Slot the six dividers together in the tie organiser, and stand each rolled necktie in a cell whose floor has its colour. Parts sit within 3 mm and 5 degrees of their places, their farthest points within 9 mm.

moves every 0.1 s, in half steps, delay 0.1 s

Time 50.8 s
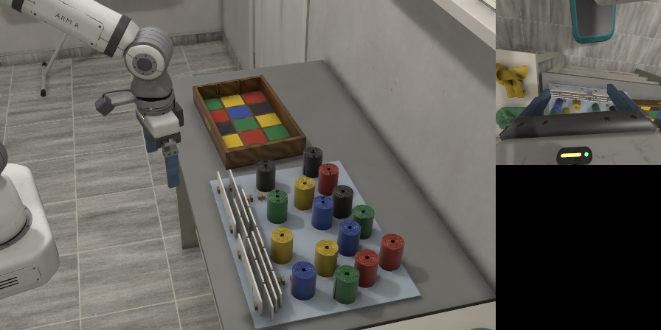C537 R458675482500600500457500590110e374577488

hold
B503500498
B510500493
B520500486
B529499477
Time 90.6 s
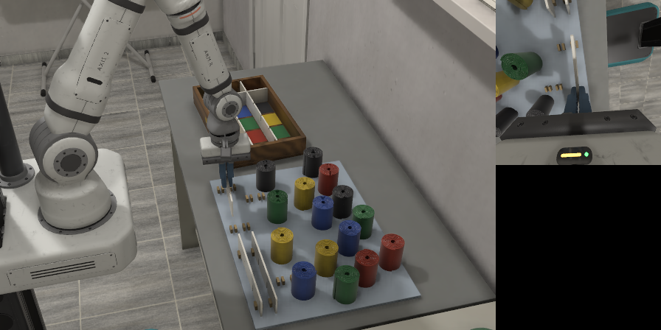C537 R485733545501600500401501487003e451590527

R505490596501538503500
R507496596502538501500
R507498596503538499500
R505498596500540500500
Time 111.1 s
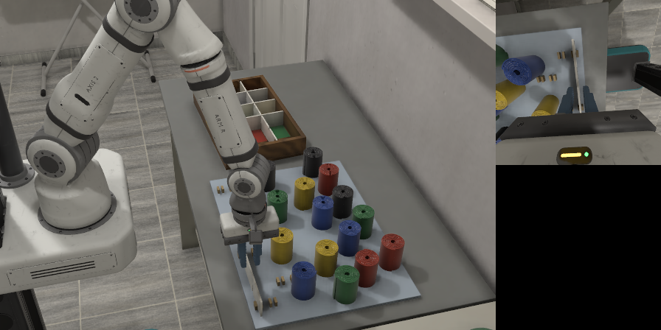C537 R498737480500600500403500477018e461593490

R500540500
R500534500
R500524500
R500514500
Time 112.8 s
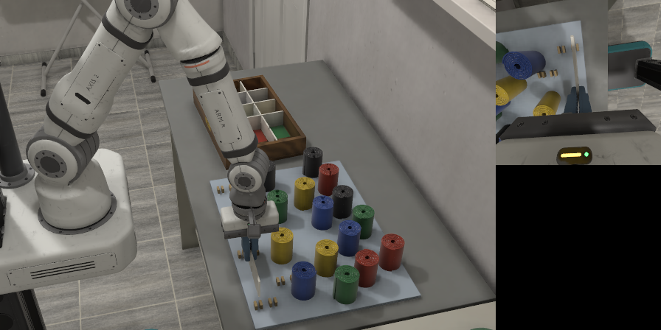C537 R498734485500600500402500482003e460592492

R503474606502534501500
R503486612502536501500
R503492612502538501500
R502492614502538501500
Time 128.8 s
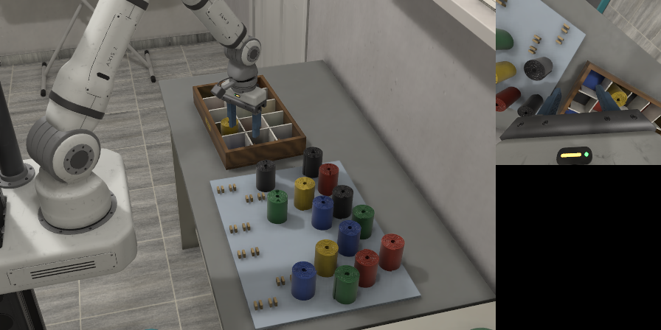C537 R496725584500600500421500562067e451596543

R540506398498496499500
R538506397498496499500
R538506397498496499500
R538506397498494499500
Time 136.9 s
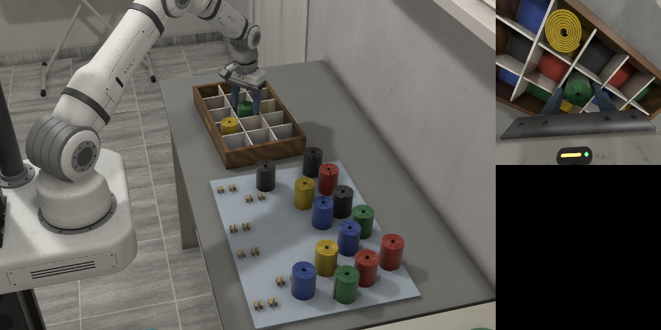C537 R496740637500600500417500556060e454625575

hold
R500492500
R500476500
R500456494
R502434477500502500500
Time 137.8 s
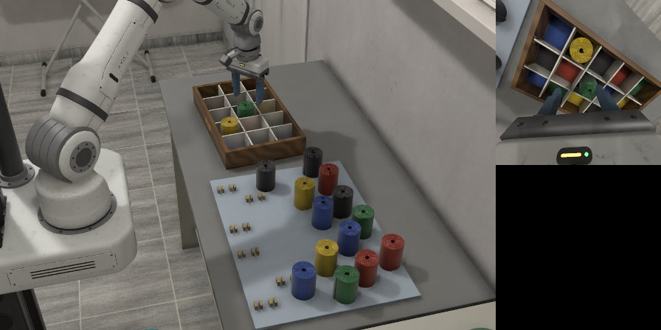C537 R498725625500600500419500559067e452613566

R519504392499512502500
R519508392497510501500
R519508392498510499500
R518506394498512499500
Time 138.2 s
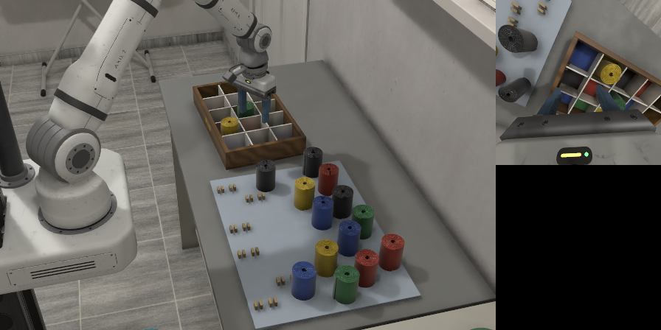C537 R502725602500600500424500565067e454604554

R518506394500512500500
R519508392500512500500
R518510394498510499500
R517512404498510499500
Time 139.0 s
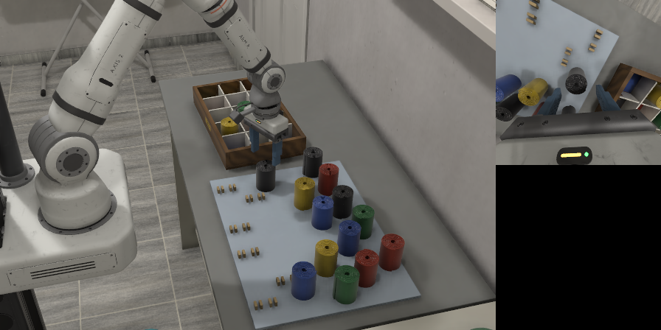C537 R508731565500600501434499575067e460598535

R501510498
hold
hold
hold
R498514499
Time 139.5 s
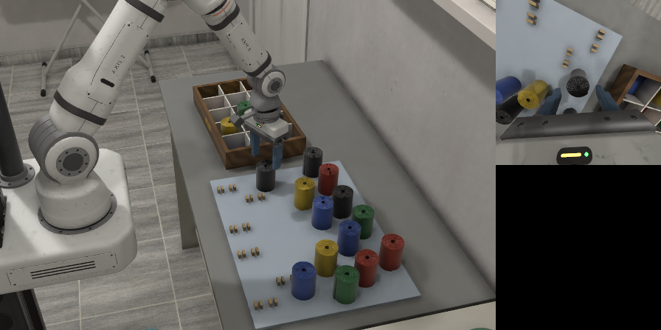C537 R509733564500600500434500575067e461599536

R499528497
R499532497
R500524500
R498514499
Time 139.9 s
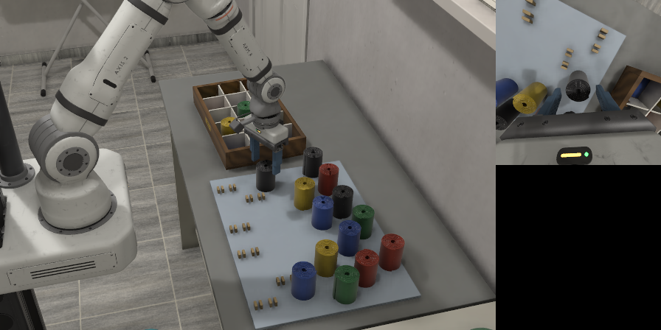C537 R508737564500600500434500575067e463601537

R500508500500500500480
R500506500
R500504500
hold
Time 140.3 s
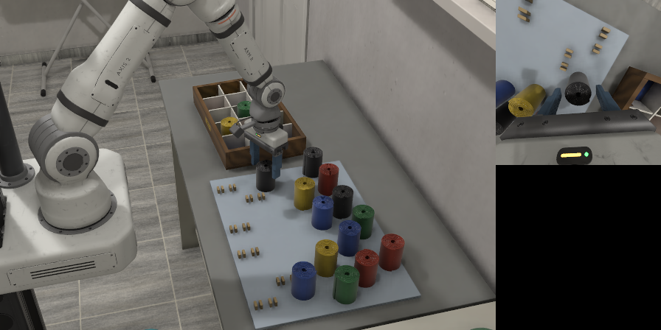C537 R508740564500600500434500575063e465603538

hold
R500500500
hold
R500500500500500500497
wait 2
R499482504
R500462513
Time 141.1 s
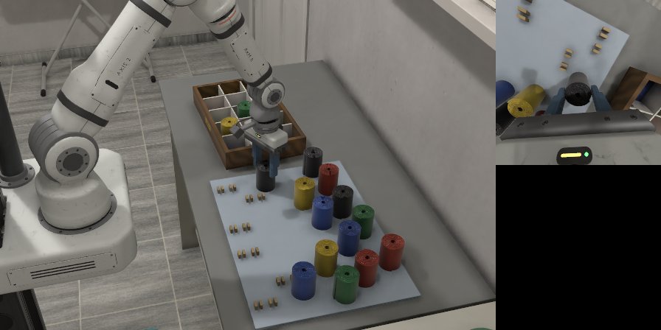C537 R508740564500600500434500575049e465603538

R498448540
R496442569
R497444588
R497448595
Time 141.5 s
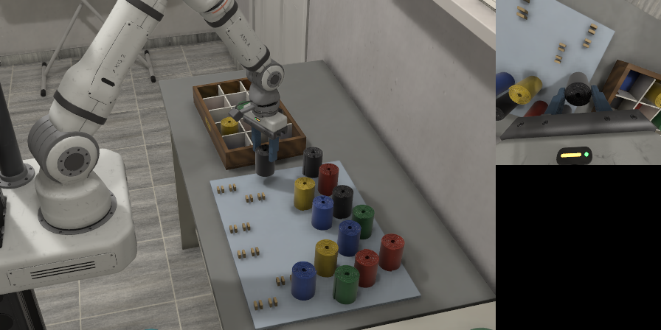C537 R508730572500600500434500575049e459599539

R495452599
R495458599
R496480590
R497504576
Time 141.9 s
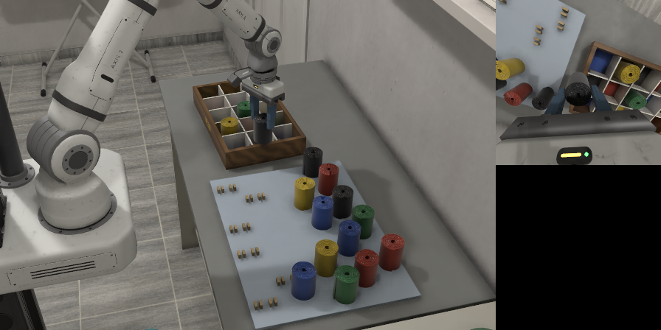C537 R507720593500600499434501575049e455600546

R498524546
R499528519
R499520502
R501512498
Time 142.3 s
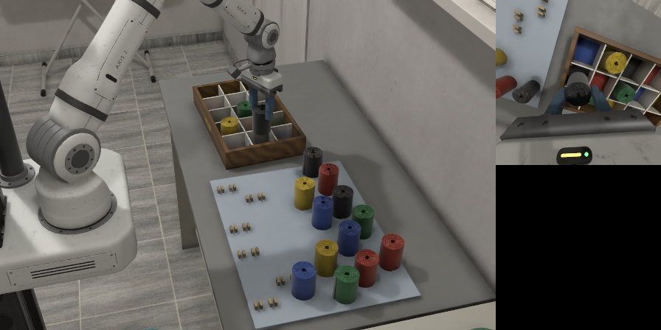C537 R507723604500600499434500575049e456605553

hold
hold
hold
R498514499
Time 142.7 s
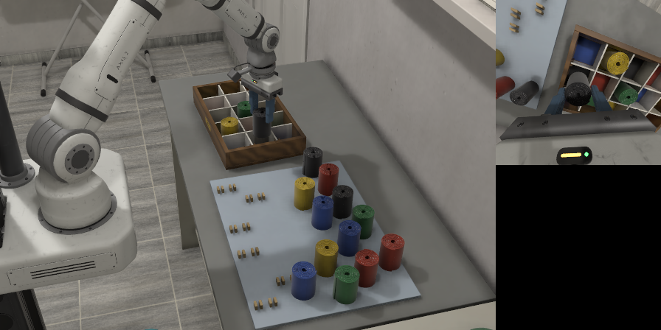C537 R507725603500600500434500575049e457606554

R498530499
R498548499
R500556500
R500548500
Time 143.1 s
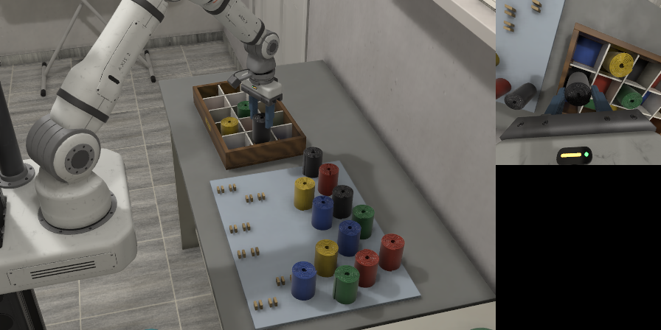C537 R507731603500600500434500575049e458608555

R500534500
R498522499
R500516500
R500508500
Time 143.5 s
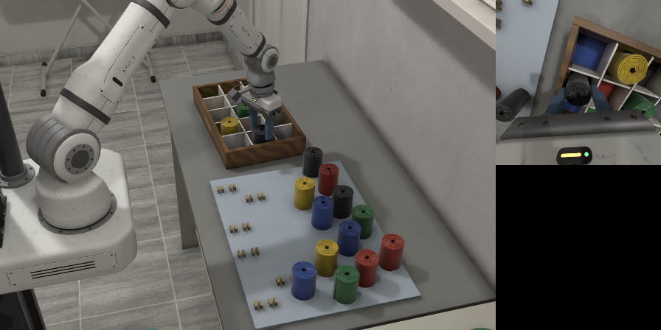C537 R506739603500600500434500575049e461613558

hold
hold
R500500500
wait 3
R500500500500500500512
hold
hold
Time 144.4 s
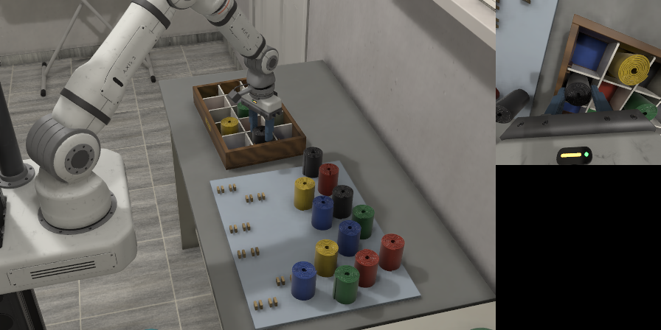C537 R507740603500600500434500575049e461613558

hold
hold
hold
R500492500
R501474498
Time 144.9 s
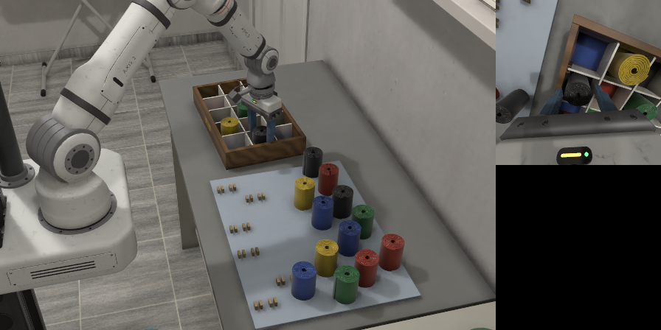C537 R507740603500600500434500575061e461613559

R501456485
R505442457
R510444427500498500506
R514462405
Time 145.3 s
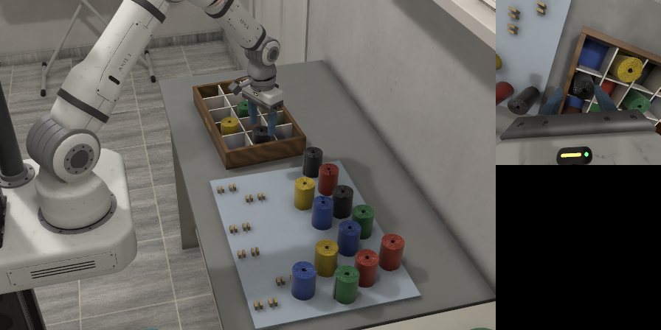C537 R507730598500600500434500575061e459607554

R516484393
R518498389499498502500
R519500387
R517502387500498500500
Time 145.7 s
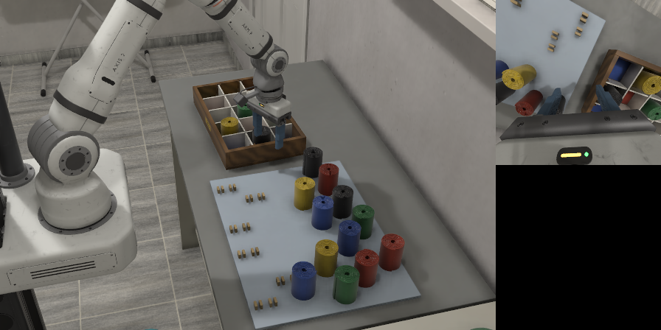C537 R511727575499600500433499574067e459600541

R517500387498496499500
R517502387498496499500
R518502389
R516502389500498500500
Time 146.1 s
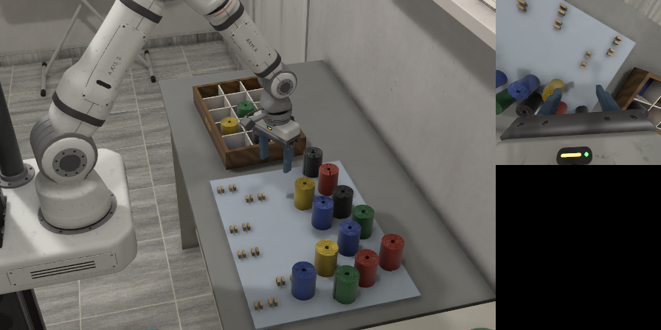C537 R514727554500600500431500573067e461596529

R517500387
R517500387498498499500
R517500387498498499500
R518500389498498499500
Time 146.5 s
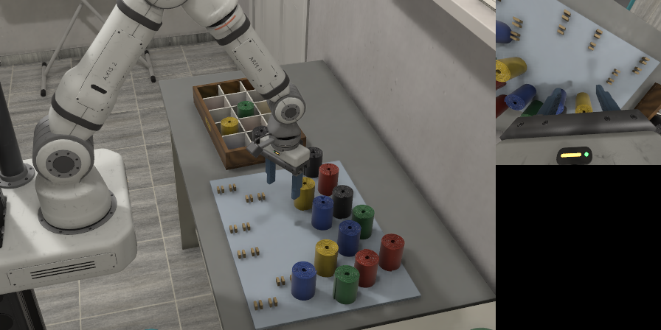C537 R518727530500600501430499572067e463594517

R519502387498498499500
R517502387498496499500
R517502387
R517500387
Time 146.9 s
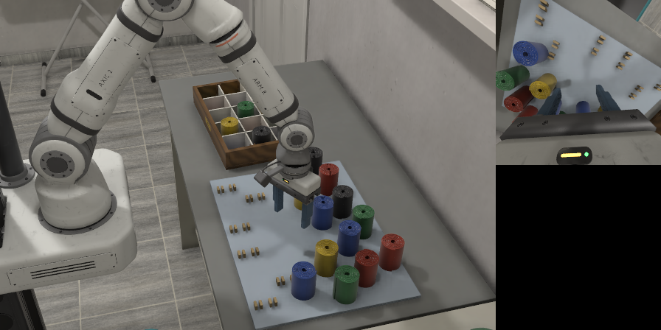C537 R522728503500600501428500570067e465595504

R517502391500498500500
R516506399
R513512415497498501500
R508518445
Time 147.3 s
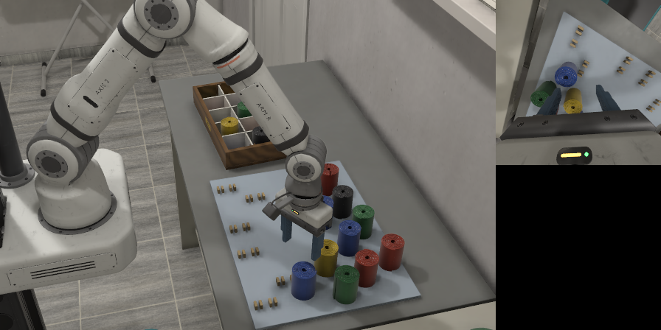C537 R525729480500600501428499569067e467597493

R503520474
R503514491
R501508498
hold
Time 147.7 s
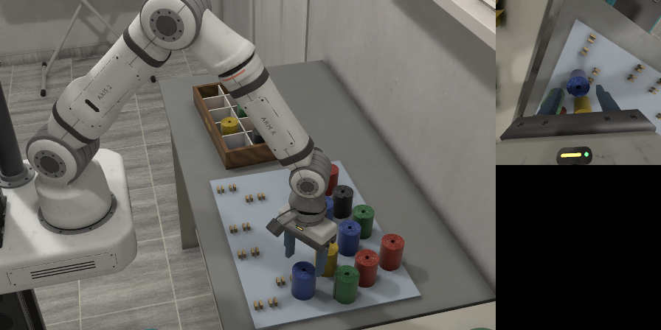C537 R526732475499600500427500569067e470600488

hold
hold
R499514502
R501530503
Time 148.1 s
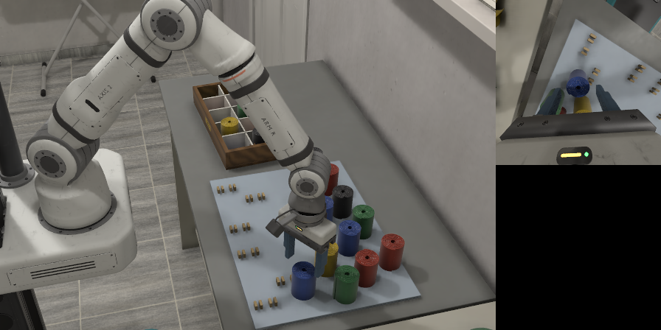C537 R526733475500600500427500569067e470600488

R501532503
R500524500
R498514499
R500508500501500498480
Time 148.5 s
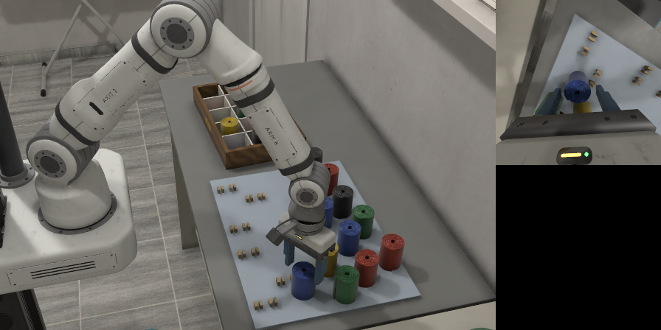C537 R526738475499600500427500569067e474604488

R500506500
hold
R500502500
hold
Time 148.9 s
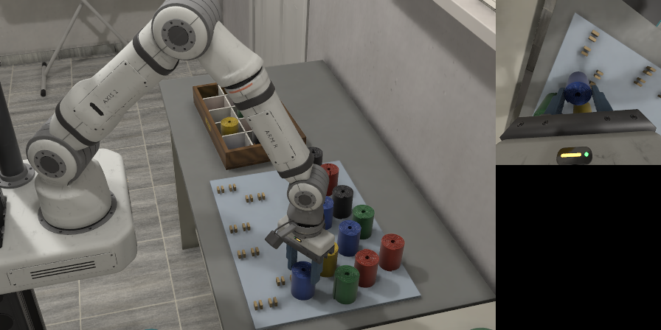C537 R526740475500600500427500569049e475604487

hold
hold
R500500500500500500497
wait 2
R498484506
R496466518
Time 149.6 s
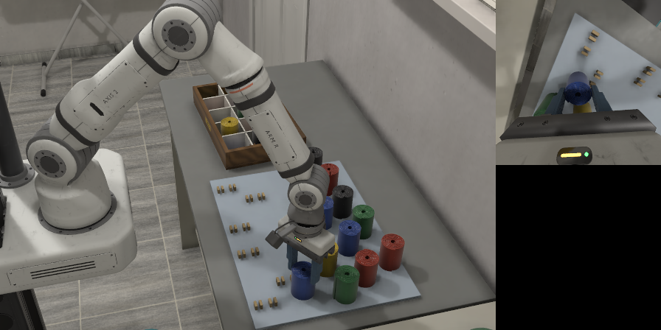C537 R526740475500600500427500569049e475604487

R486462548
R474468580
R470476598
R470482604
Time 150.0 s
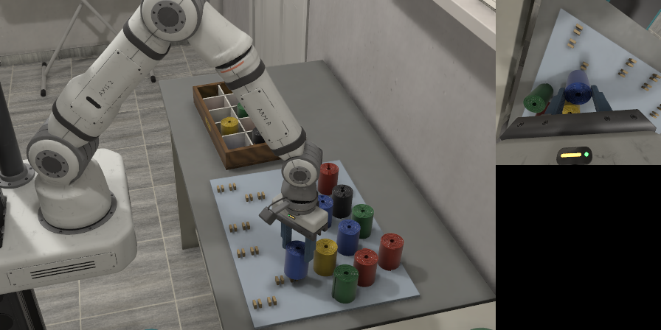C537 R522733487500600500427500569049e470599493

R469486606
R469488606
R470488604
R469488606
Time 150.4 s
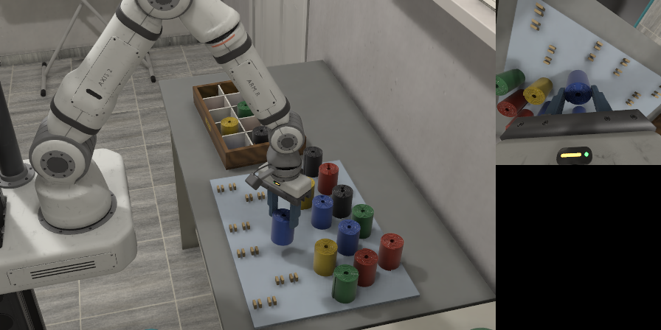C537 R516730509500600500427500569049e464594505

R467488605
R467488605
R470488604
R470488604
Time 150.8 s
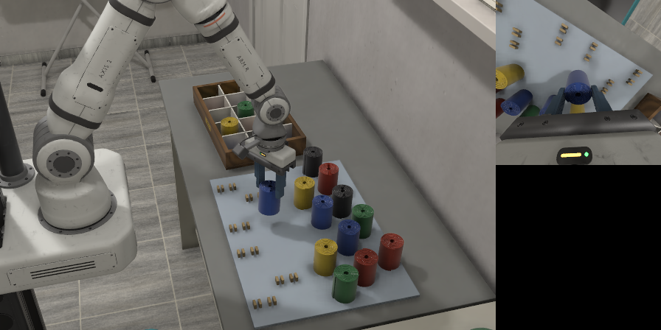C537 R509728532500600499427501569049e459592517

R469488606
R469488606
R471488607
R470488604
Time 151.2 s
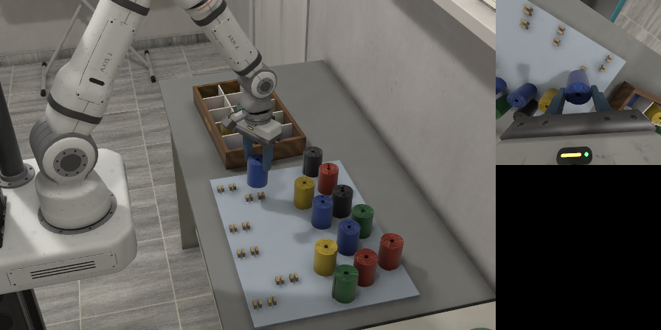C537 R503725554500600499427501569049e454591527

R470488604
R469488606
R469488606
R470490604
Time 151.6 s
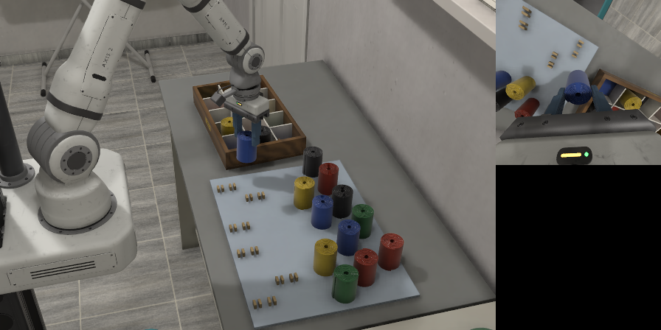C537 R496723576500600499427501569049e450593537

R473494596
R475498585
R483508558
R491516531
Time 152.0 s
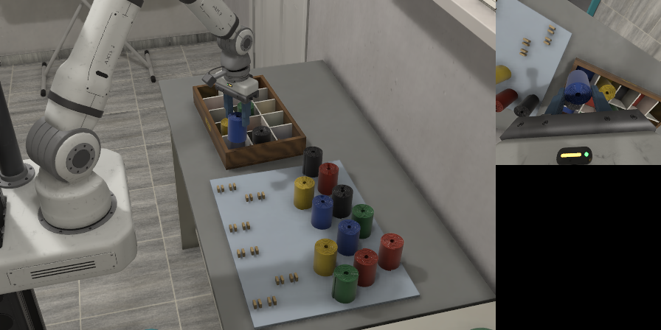C537 R490722596500600499427501569049e447596547

R497516509
R501510503
hold
hold
